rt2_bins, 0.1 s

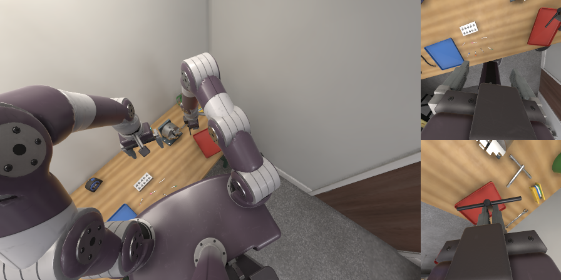R 504 -162 175, 15 -8 -99, 96 -22 16, 11. L 342 77 385, 0 0 -100, 0 -100 0, 94. Camera 3 -28 931, 44 -20 -87, -42 -91 0

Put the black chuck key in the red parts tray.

0 122 120 120 117 133 133 255 128 128 128 128 128 128 0
